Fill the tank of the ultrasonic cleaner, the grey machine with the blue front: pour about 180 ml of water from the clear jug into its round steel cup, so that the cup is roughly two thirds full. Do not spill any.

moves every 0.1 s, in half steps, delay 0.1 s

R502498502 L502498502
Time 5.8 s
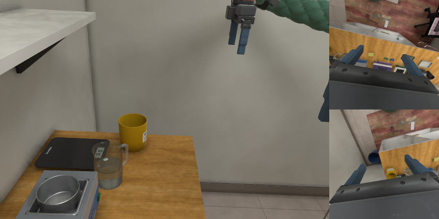C528 R557552445500600500498500400110e616517555 L552544302500600500498500400110e628508203

R487502496499496504500
R465510485496492511500
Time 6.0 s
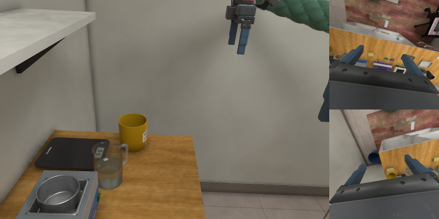C528 R557552445500600500498500400110e616517555 L552544302500600500498500400110e628508203

R439524472494488517500
R422534465493484523500
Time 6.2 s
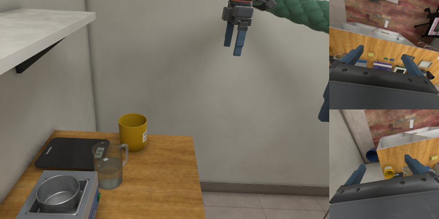C528 R552554443495600498502498400110e614518554 L552544302500600500498500400110e628508203

R413544460494482525500e458524474
R410550463493482523500e457524472
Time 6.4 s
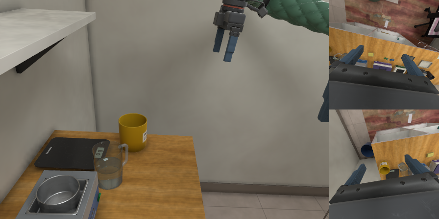C528 R543558439487599495508496400110e611520552 L552544302500600500498500400110e628508203

R412556462493482523500
R409560461492482525500
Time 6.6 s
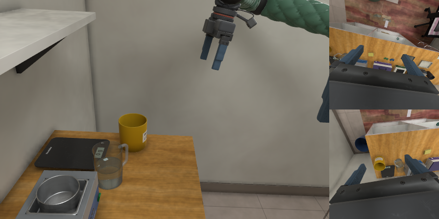C528 R533564435480598492515495401110e607522550 L552544302500600500498500400110e628508203

R414562462491484524500 L504496501
R414562464493484523500e459538468
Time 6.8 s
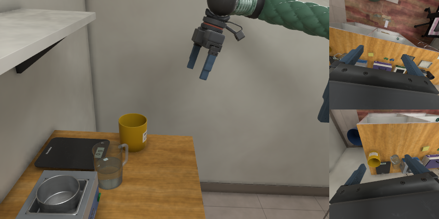C528 R523571431472595488522494403110e603526547 L552544302500600500498500400110e628508203

R416566464493484523500
R418566462493484523500
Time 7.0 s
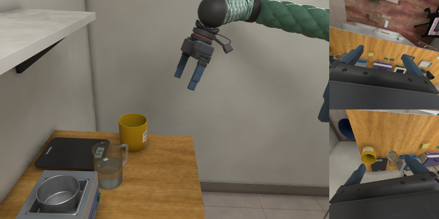C528 R514578427466593484528494404110e599530544 L552544302500600500498500400110e628508203

R418568464493484523500
R420568463493484523500e465550465 Le489498506
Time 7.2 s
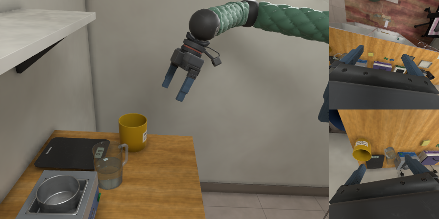C528 R505585422460589480534494406110e596534542 L552544302500600500498500400110e628508203

R422570463491482524500e467554464
R422568461492482525500e469554466
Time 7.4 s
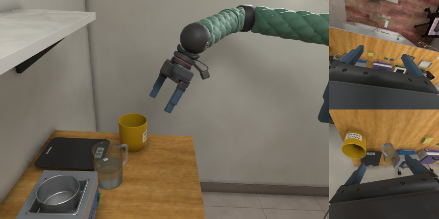C528 R496593418455586475540495409110e592539539 L552544302500600500498500400110e628508203

R426566464492482527500
R432562465492480527500
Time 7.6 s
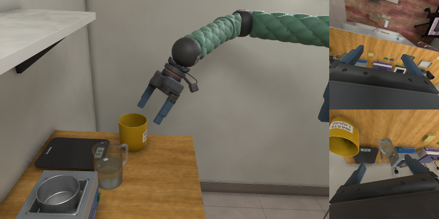C528 R488600414449581470546496412110e590544535 L552544302500600500498500400110e628507203

R443552468491482524500
R458542476494488517500
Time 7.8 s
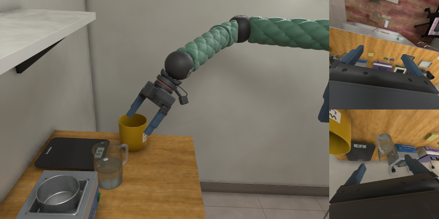C528 R481606411444575464553499415110e587550533 L552544302500600500498500400110e628508203

R476526485
R491508493499498504500
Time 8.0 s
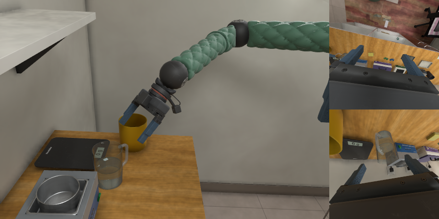C528 R477610409443572461556500417110e586554530 L552544302500600500498500400110e628508203

R500498500498500502500
hold
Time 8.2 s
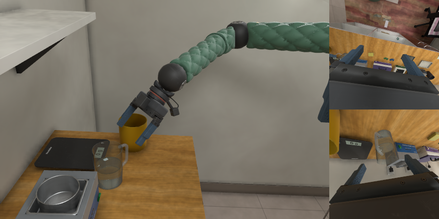C528 R476612408442571460556500417110e585555529 L552544302500600500498500400110e628508203

hold
R497508494
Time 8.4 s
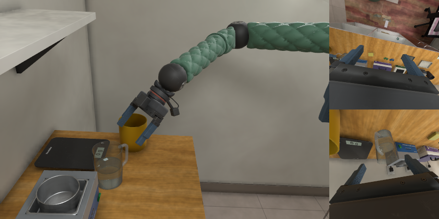C528 R476611408441571460556500417110e585556529 L552544302500600500498500400110e628508203

R488522486e477510469
R478534477
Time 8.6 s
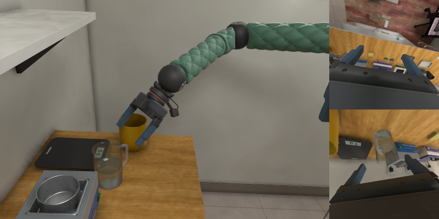C528 R476612407441571460556500417110e585556529 L552544302500600500498500400110e628508203

R472540472
R469546470
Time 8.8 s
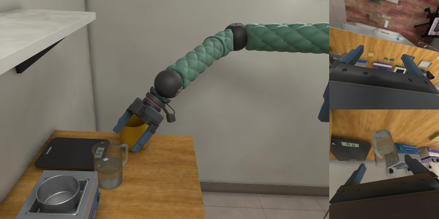C528 R472617404442571460556500417110e583557526 L552544302500600500498500400110e628508203

R465544471
R466542477
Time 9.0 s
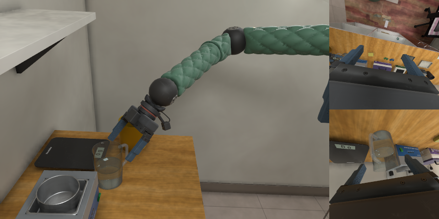C528 R468622401442571460556500417110e580560521 L552544302500600500498500400110e628508203

R471538480
R477528483e475516455
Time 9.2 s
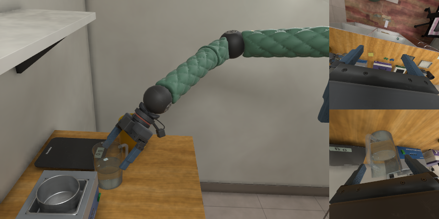C528 R464627398442571460556500417110e577563517 L552544302500600500498500400110e628508203

R482522486
R489510494
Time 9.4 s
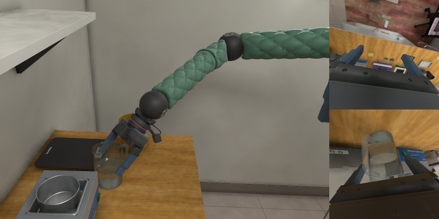C528 R462631396442571460556500417110e575565513 L552544302500600500498500400110e628508203

R498506498
hold
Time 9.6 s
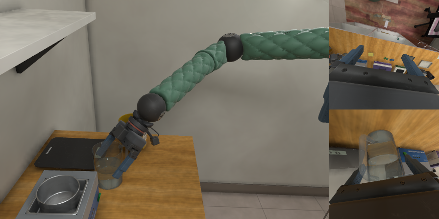C528 R461632395442571460556500417110e574565511 L552544302500600500498500400110e628508203

hold
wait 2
R504496501
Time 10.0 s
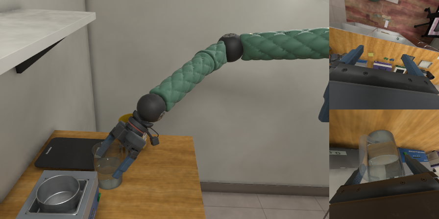C528 R461632395442571460556500417110e574566511 L552544302500600500498500400110e628508203

R505494503
R505494503
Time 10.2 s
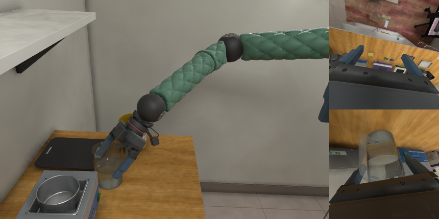C528 R461632395442571460556500417110e574566511 L552544302500600500498500400110e628508203

hold
hold
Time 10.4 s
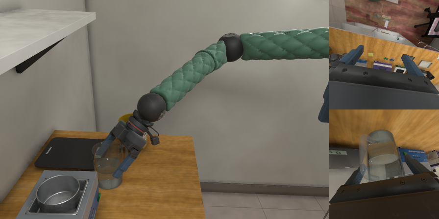C528 R461632396442571460556500417110e575565512 L552544302500600500498500400110e628508203

hold
R502498502500500500460
R502498502500500500460
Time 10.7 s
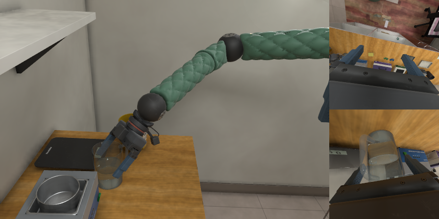C528 R461632396442571460556500417110e575566512 L552544302500600500498500400110e628508203

R504496501500500500460
R504496501500500500460
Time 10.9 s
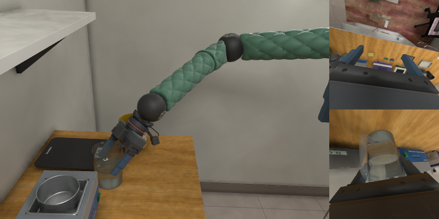C528 R461632396442571460556500417085e575566512 L552544302500600500498500400110e628508203

R502496502500500500490
R502496502500500500490
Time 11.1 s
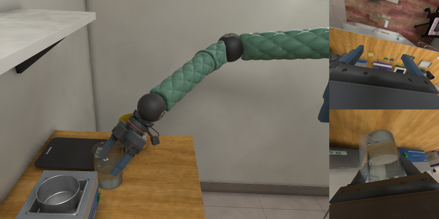C528 R461632396442571460556500417085e575566512 L552544302500600500498500400110e628508203

R502488502500500500490
R502472502
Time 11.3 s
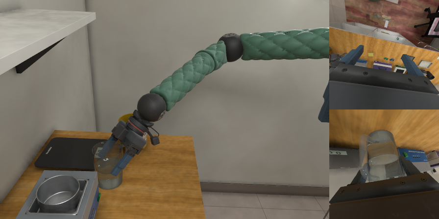C528 R461632396442571460556500417085e575566512 L552544302500600500498500400110e628508203

R500450500
R499434496
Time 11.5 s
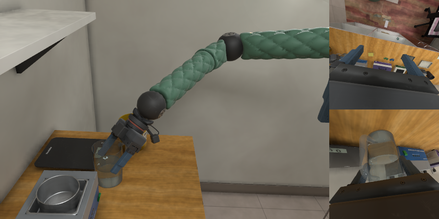C528 R461629395442571461556500417085e574565512 L552544302500600500498500400110e628508203

R495422491504500501500e478462477
R488418486514502502500e470452462
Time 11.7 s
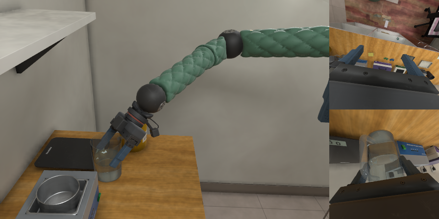C528 R460622395442571461556500417085e574562512 L552544302500600500498500400110e628508203

R483422480523506503500e462446445
R481436479527508502500e460450435
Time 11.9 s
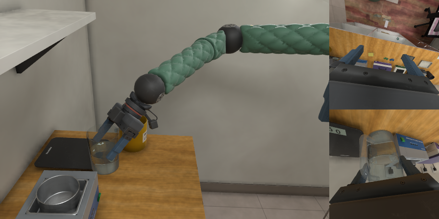C528 R458614393441573466555506417085e572556510 L552544302500600500498500400110e628508203

R478448477531508502500e459450425
R476458477531506502500
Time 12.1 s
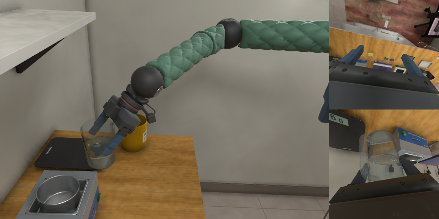C528 R456608391440576476553515416085e568550505 L552544302500600500498500400110e628508203

R474462474531506502500
R472464472531508502500
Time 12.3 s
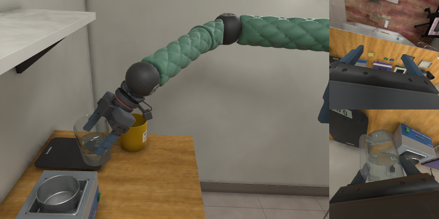C528 R453605388439578486551525417085e565545498 L552544302500600500498500400110e628508203

R470470464529508502500
R465474457525506502500
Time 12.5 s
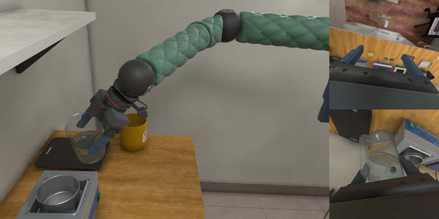C528 R450602386439579494549532419085e561540490 L552544302500600500498500400110e628508203

R466482459519504503500
R470486462510502503500e479498410
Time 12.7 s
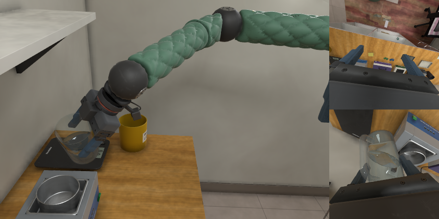C528 R445599380438579504547541421085e558538480 L552544302500600500498500400110e628508203

R480492475506502501500
hold
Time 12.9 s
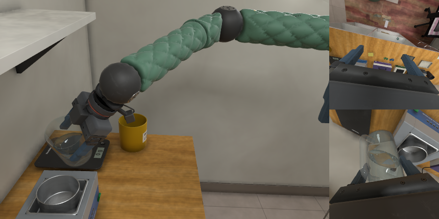C528 R442599376438578507546544423085e556536472 L552544302500600500498500400110e628508203

hold
R505494503
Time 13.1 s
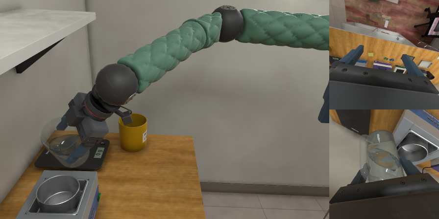C528 R441599375438578508546544423085e555536469 L552544302500600500498500400110e628508203

hold
hold
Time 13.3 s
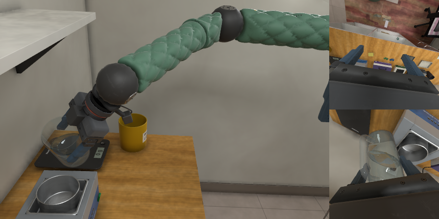C528 R441599375438578508546544423085e555536469 L552544302500600500498500400110e628507203

R503500504510500501500
R503504506520500501500
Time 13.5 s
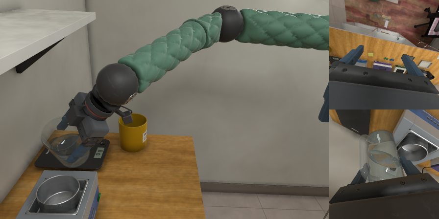C528 R442599375438578508546544423085e555536469 L552544302500600500498500400110e628508203

R503510506528500500500
R503516508532500499500
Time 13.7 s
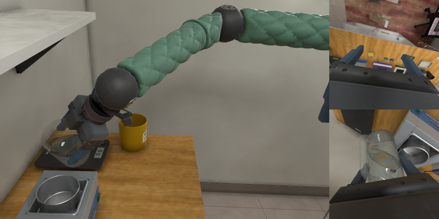C528 R441600375438577515546551427085e555535466 L552544302500600500498500400110e628508203

R505520505534500499500 L505496503
R503520508535500501500
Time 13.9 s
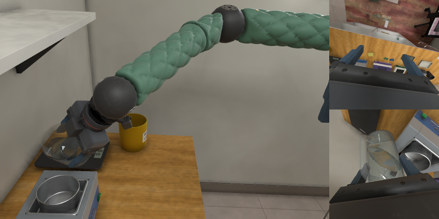C528 R441603376438575524546559434085e554535462 L552544302500600500498500400110e628508203

R505510505535500501500e493504422
R505500503535500501500 L503496504
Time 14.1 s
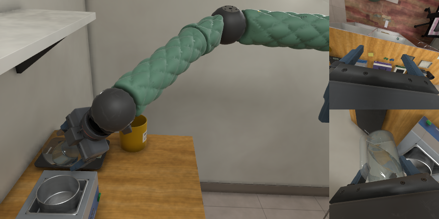C528 R441605377438571533546567442085e553535457 L552544302500600500498500400110e628508203

R504498499528500500500
R504506501522500499500
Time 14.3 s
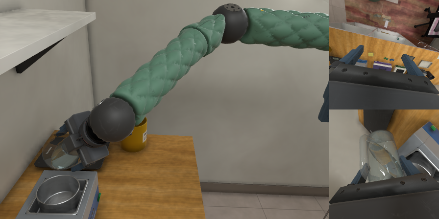C528 R441606376438567542546574451085e553533451 L552544302500600500498500400110e628507203

R504504501518500499500
R502498502514502500500
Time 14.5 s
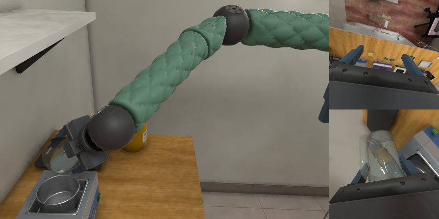C528 R442607376439564546547577456085e553533447 L552544302500600500498500400110e628507203

R502496500510500501500
R504496499508500501500
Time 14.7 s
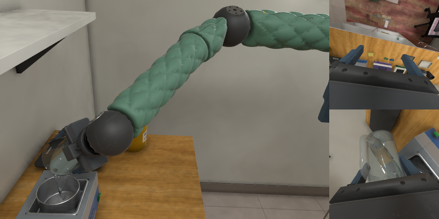C528 R441607376439562550547579459085e553534444 L552544302500600500498500400110e628507203

R505494503508500501500
R504494501506500501500
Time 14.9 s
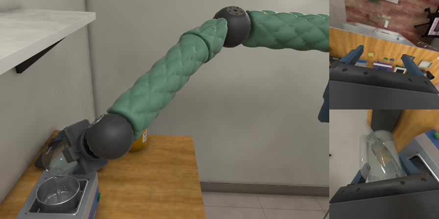C528 R441607376439560551546580462085e553534443 L552544302500600500498500400110e628507203

R502494502506500501500
R502494502506500501500
